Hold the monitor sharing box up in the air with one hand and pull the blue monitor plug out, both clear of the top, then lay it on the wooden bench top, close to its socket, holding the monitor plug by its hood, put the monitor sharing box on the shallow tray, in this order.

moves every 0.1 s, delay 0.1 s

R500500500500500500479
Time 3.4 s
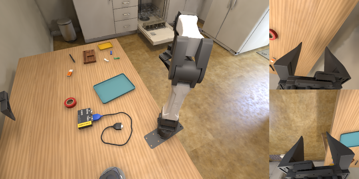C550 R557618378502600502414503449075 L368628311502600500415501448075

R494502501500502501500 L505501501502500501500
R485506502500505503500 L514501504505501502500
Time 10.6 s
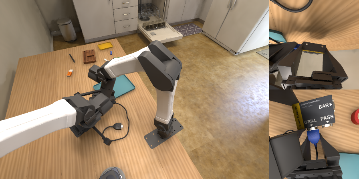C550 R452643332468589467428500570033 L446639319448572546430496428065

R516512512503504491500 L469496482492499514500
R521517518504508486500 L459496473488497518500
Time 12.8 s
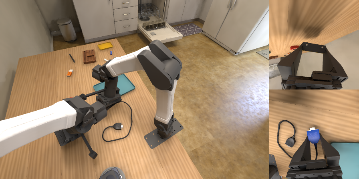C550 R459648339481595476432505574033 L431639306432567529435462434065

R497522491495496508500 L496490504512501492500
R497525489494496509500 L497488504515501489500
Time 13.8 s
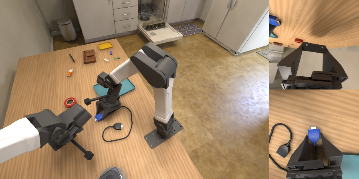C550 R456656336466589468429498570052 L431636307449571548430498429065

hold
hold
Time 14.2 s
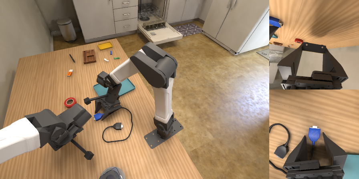C550 R456656336466589469429497570054 L431636307449571548430498429065

R506497499500499497500 L499495504
R507486501500500498500 L500495509503503500500
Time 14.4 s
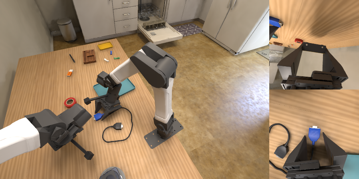C550 R456656336466589469429497570054 L431636307449571548430498429065

R508475504 L503496517503508500500
R512464508501500503500 L507499528502515500500
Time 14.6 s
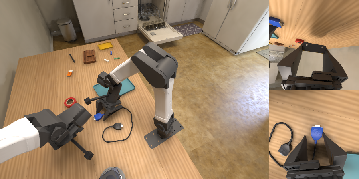C550 R458655335469589467429501570054 L431636308450571550428497431065

R520460510 L511501537501521500500
R533464506 L514498545502525500500
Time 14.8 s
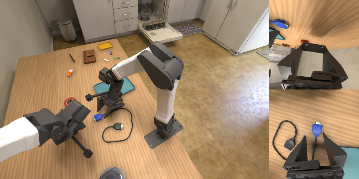C550 R461648337468589467429500570054 L433637313457572555420497440065

R542468502500500502500 L516495549503526500500
R545471501 L516494549504527500500
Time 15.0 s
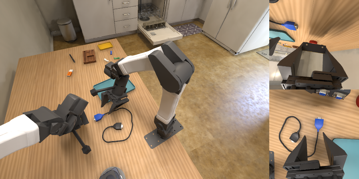C550 R468642339467589468429498571054 L436637321467572561410497456065

R544473501499500501500 L516493551504528499500
R534478501499499501500 L517490553505528499500
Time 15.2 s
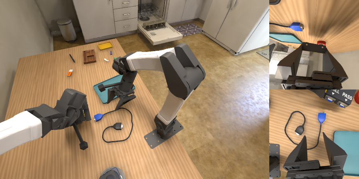C550 R477636340466589469429498571054 L439638328479573565404496474065

R521482501500499502500 L518488555506528499500
R509487502 L519488554507528499500
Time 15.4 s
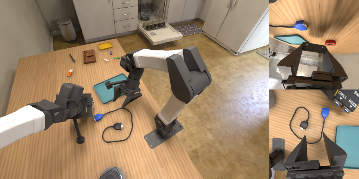C550 R483634340467589468429499571054 L442639336492574567400496493065

R502490502 L518489552506529498500
L517492549504529499500
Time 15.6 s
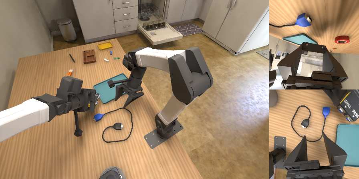C550 R485632340466589468429498570054 L445639344506573568401496513065

L516494547503528499500
L516494545503528500500
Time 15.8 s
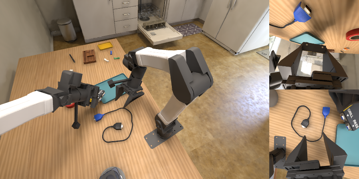C550 R485632340466589468429498570054 L448640352519574564406496533065

L516494544503529499500
L516494544503529499500
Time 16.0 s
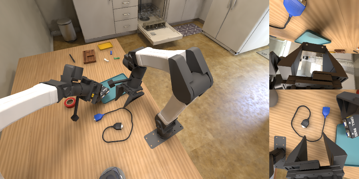C550 R485632340466589468429498570054 L451640359531575559414496550065

L516495543503528499500
L515499539503525498500
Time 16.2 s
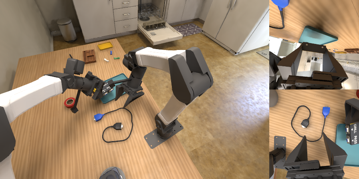C550 R485632340466589468429498570054 L454641366541575551425496566065

L515504535503520498500
L515510529503513498500
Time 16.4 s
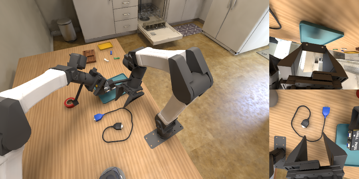C550 R485632340466589468429498570054 L456642372549575544436497577065

L516513525504507498500
L513510520
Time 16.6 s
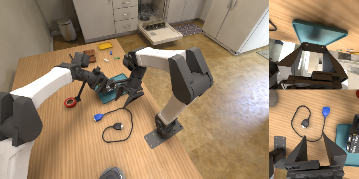C550 R485632340466589468429498570054 L459646377552575540442496581065

L512504517505502497500
hold
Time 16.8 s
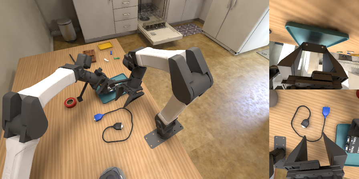C550 R485632340466589468429498570054 L460649379552576540442496582065

L510493509
L509492508
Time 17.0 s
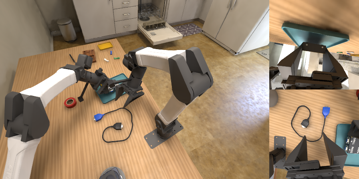C550 R485632340466589468429498570054 L460650380552575541442496582065

hold
L509491508505502497509
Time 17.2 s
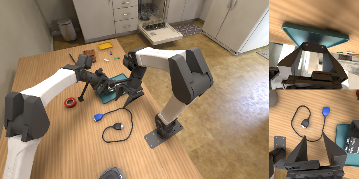C550 R485632340466589468429498570054 L460650380552575540442496582065

L509493508
L509497509
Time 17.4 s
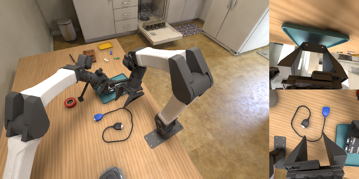C550 R485632340466589468429498570054 L460650380552575541442496582065

L508503507503501498500
L506510504501501498500
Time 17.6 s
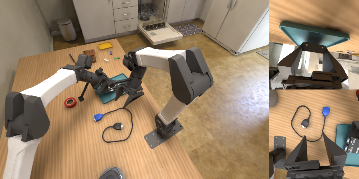C550 R485632340466589468429498570054 L461650381552574542442495581065

L504518500499501499500
L503526497496501500500
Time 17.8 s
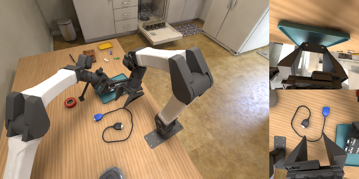C550 R485632340466589468429498570054 L461651382553574542442495581065

L500529494494501501500
L500528492494501502500
